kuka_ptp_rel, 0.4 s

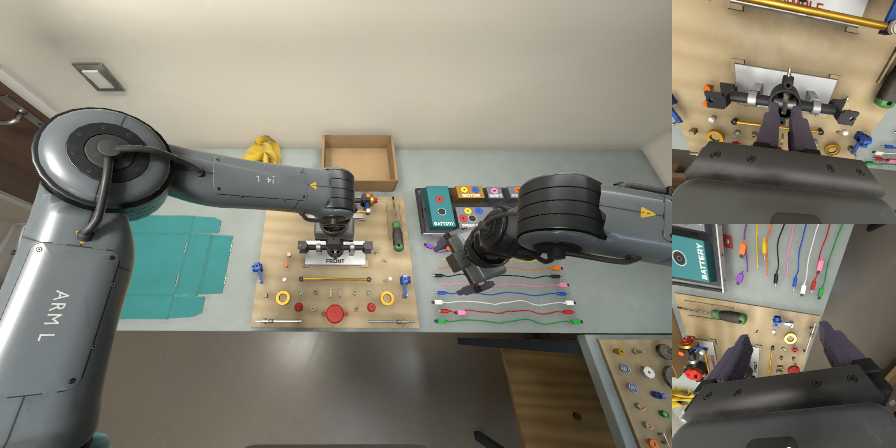R joints 120 54 -125 133 -71 6 55, 354 -261 223, 0 0 -100, -94 -33 0, 94. L joints 103 1 -127 92 -53 12 -2, 456 3 111, 0 0 -100, -4 -100 0, 17. Torso joints 679. Base. Head 0 66. Camera 220 0 769, 41 0 -91, 0 -100 0

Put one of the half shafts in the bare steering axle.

L: PTP_REL {A1 4.58, A2 2.85, A3 -1.53, A4 6.54, A5 1.90, A6 0.29, A7 -23.33}
